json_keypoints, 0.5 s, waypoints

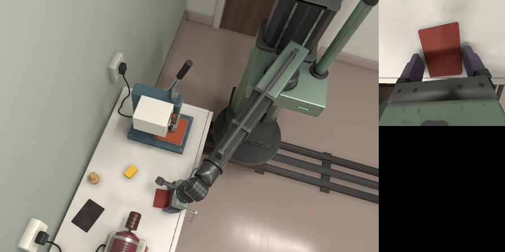R 727 -315 23, 6 -43 -90, -99 -12 0, 80. Base. Camera 1088 -268 1269, -48 -5 -87, -27 96 10
{"arm": {"points": [720.0, -263.6, 131.0, 776.3, -309.1, 23.0, 677.0, -321.4, 22.8]}, "base": [0.0, 0.0, 0.000]}

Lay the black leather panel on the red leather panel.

{"arm": {"points": [718.8, -257.5, 133.3, 776.4, -312.8, 30.7, 677.3, -326.0, 30.9]}, "base": [0.0, 0.1, 0.000]}
